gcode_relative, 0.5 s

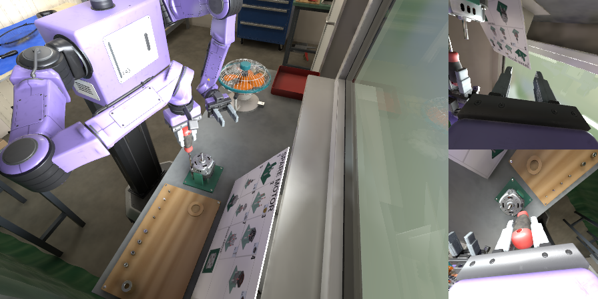R 391 -127 229, 0 0 -100, -43 -90 0, 33. L 445 68 174, 80 -60 -6, 60 80 -1, 46. Base. Camera 721 -513 755, -29 58 -76, 89 46 1

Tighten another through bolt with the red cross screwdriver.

T1 G91 G1 X0.8 Y-2.0 Z0.1 A0.4 B-0.2 C63.8 S0.4
